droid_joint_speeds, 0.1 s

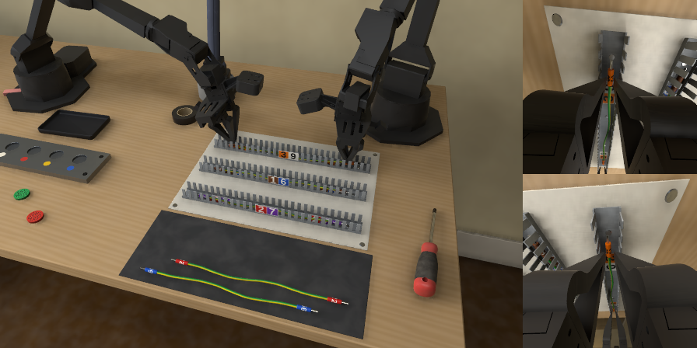R joints 72 42 65 4 55 -14, 229 101 28, 3 31 -95, -99 11 0, 10. L joints 29 -10 142 4 47 -69, 258 352 26, -2 -4 -100, 100 -10 -1, 9. Camera 941 306 566, -74 -15 -66, -18 98 -2

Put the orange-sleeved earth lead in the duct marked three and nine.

[0.00, 0.00, 0.00, 0.00, 0.00, 0.00, 0.69, 0.00, 0.00, 0.00, 0.00, 0.00, -0.01, 0.69]
